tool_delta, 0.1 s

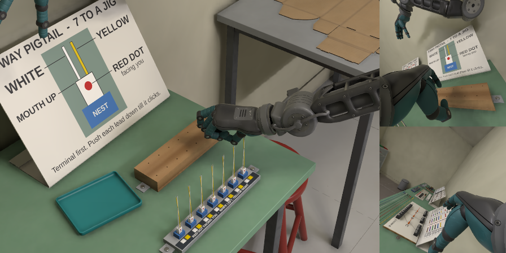R -309 535 897, -27 91 -31, -61 -41 -68, 96, tips 15 -12 123, 21 106 124, 4 106 125, -13 107 122. L 43 860 991, -43 87 25, 88 46 -9, 21, tips 17 -22 106, 17 -72 108, 6 -44 74, -10 -40 66. Base. Camera 941, -1 64 77, 100 1 0

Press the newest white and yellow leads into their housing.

R500499501500500500500t500500500 L531499475500500500501t500500500i499500500m500500500r500500500
